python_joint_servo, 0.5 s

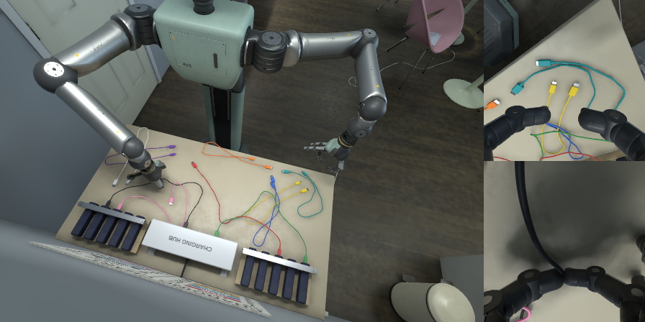R joints 97 20 -127 99 -56 6 -54, 474 -118 13, -9 0 -100, -76 -65 7, 0, tips 0 -9 130, 23 77 145, 0 6 131, -23 78 145. L joints 88 120 -93 117 -74 8 -42, 259 568 139, 19 -15 -97, 62 78 0, 24, tips 0 22 129, 23 -102 129, 0 -20 130, -23 -102 129. Torso joints 770. Base. Camera 768 305 966, -46 -8 -89, -26 96 5
right.servo_j([1.685, 0.354, -2.216, 1.721, -0.976, 0.106, -0.944])
right.gripper.move(0.000)
right.move_thumb(0.000, -0.009, 0.130)
right.move_index(0.023, 0.077, 0.145)
right.move_middle(0.000, 0.006, 0.131)
right.move_ring(-0.023, 0.078, 0.145)
left.servo_j([1.528, 2.099, -1.627, 2.033, -1.295, 0.135, -0.732])
left.gripper.move(0.024)
left.move_thumb(0.000, 0.022, 0.129)
left.move_index(0.023, -0.102, 0.129)
left.move_middle(0.000, -0.020, 0.130)
left.move_ring(-0.023, -0.102, 0.129)
torso.move(0.770)
base.move(0.000, 0.000, 0.000)

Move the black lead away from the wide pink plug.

right.servo_j([1.673, 0.383, -2.223, 1.770, -0.964, 0.068, -0.933])
right.move_thumb(0.000, -0.003, 0.126)
right.move_index(0.023, 0.078, 0.145)
right.move_middle(0.000, -0.004, 0.125)
left.servo_j([1.528, 2.099, -1.625, 2.036, -1.296, 0.134, -0.730])
